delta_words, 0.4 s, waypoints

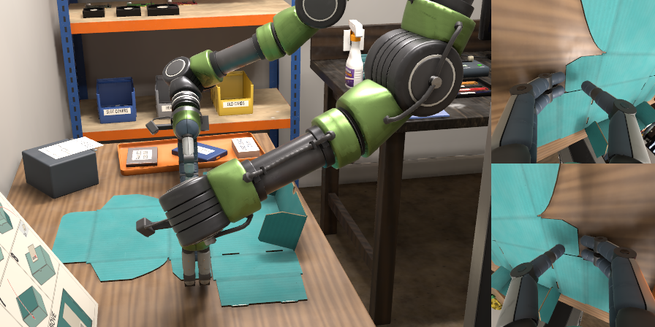R -125 574 1307, 4 91 -42, -10 42 90, 24, tips 0 -21 146, 12 19 146, -12 19 146. L -88 569 957, -4 91 41, -9 -42 91, 24, tips 0 21 145, 12 -20 147, -12 -20 146. Base. Camera 596, -1 38 92, 100 2 0

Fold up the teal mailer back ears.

R right 1 down 1 near 2 tipaway 0 open 3t500500500i500502501m500502501 L down 6 away 1 tipaway 1 open 1t500500500i500500500m500499501 B500500500
